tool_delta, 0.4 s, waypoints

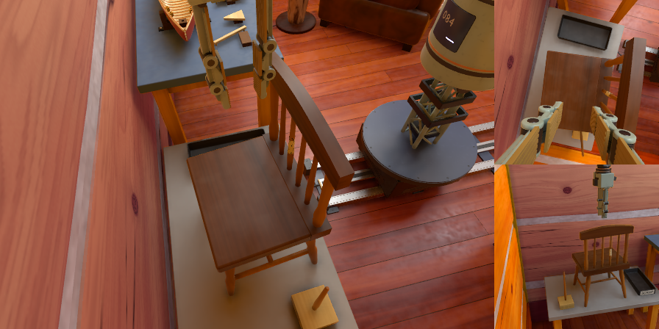R -30 337 388, 0 100 0, 95 0 32, 50. Base. Camera 1398, -5 82 57, 100 6 0

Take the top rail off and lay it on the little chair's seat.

R500500500500500500500 B464500500
